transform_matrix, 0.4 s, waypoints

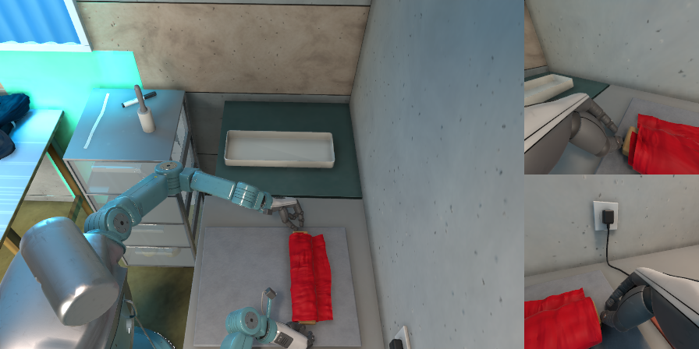R 665 62 29, 41 48 -77, 75 -66 -2, 1, tips 15 35 124, 16 60 125, 6 43 75. L 641 399 30, 47 -42 -77, -66 -75 1, 1, tips 14 -36 124, 15 -60 126, 7 -43 74. Camera 567 -306 1194, -4 62 -79, 100 6 0
right matrix: 0.518 0.753 0.407 0.665 0.577 -0.658 0.484 0.062 0.632 -0.015 -0.775 0.029; gripper: 0.001; thumb: 0.015 0.035 0.124; index: 0.016 0.060 0.125; middle: 0.006 0.043 0.075
left matrix: 0.586 -0.657 0.474 0.641 -0.505 -0.754 -0.421 0.399 0.634 0.007 -0.773 0.030; gripper: 0.001; thumb: 0.014 -0.036 0.124; index: 0.015 -0.060 0.126; middle: 0.007 -0.043 0.074

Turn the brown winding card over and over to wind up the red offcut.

right matrix: 0.535 0.757 0.376 0.677 0.582 -0.652 0.485 0.062 0.612 -0.041 -0.789 0.051; gripper: 0.005; thumb: 0.015 0.031 0.125; index: 0.015 0.061 0.126; middle: 0.006 0.043 0.074
left matrix: 0.612 -0.653 0.447 0.654 -0.495 -0.756 -0.427 0.399 0.617 0.040 -0.786 0.052; gripper: 0.005; thumb: 0.016 -0.031 0.125
